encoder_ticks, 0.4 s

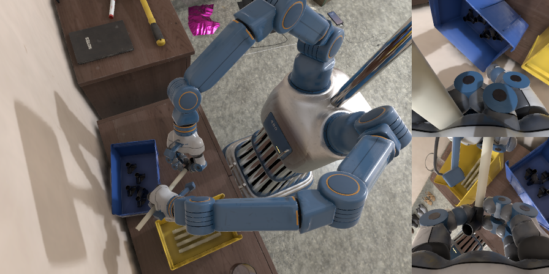R joints -21 46 -10 76 25 47 52, 595 48 252, 17 55 -82, 61 -71 -35, 11, tips 0 -21 110, 16 12 108, -15 13 108. L joints 18 61 40 58 -33 44 -58, 715 98 210, 43 -47 -77, -22 77 -60, 0, tips 0 20 119, 15 12 49, -15 12 48. Torso joints 181. Camera 679 246 1000, -21 -32 -92, -92 38 8
1814,2576,1931,2912,2335,2586,2640,11,0,-21,110,16,12,108,-15,13,108,2250,2743,2504,2707,1673,2552,1392,0,0,20,119,15,12,49,-15,12,48,181

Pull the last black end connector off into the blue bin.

1830,2534,1934,2985,2331,2572,2604,0,0,-7,100,15,6,104,-15,7,104,2257,2771,2532,2638,1688,2622,1321,12,0,20,119,13,-24,29,-15,-24,27,181
